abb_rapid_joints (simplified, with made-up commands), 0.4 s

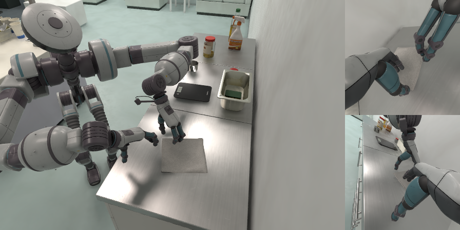R joints 118 24 -71 92 108 -65 -33, 712 154 76, -3 18 -98, -12 98 18, 119, tips 21 -14 152, 30 130 154, 6 130 154. L joints -36 109 79 128 62 -81 77, 675 320 47, 0 -1 -100, -95 -31 0, 61, tips 21 -17 153, 29 -98 154, 6 -99 155. Torso joints 275. Camera 1319 -7 805, -67 36 -66, 47 88 0
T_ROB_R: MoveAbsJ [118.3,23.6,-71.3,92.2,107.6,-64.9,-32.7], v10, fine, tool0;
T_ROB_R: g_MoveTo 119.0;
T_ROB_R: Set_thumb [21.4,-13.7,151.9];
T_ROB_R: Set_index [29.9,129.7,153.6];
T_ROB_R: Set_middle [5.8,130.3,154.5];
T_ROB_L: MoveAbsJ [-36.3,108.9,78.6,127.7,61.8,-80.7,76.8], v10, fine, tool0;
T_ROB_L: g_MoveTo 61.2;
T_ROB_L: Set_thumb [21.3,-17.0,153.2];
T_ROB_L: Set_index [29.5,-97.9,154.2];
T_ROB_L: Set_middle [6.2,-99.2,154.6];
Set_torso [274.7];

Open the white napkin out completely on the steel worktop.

T_ROB_R: MoveAbsJ [118.3,23.6,-71.3,92.1,107.6,-64.9,-32.7], v10, fine, tool0;
T_ROB_R: Set_thumb [21.2,-13.5,151.9];
T_ROB_R: Set_index [30.0,129.5,153.6];
T_ROB_R: Set_middle [5.7,130.2,154.5];
T_ROB_L: MoveAbsJ [-37.1,109.4,77.6,127.3,60.5,-79.5,77.4], v30, fine, tool0;
T_ROB_L: g_MoveTo 44.1;
T_ROB_L: Set_thumb [21.4,-25.1,153.3];
T_ROB_L: Set_index [29.5,-88.5,154.2];
T_ROB_L: Set_middle [6.2,-88.7,154.6];
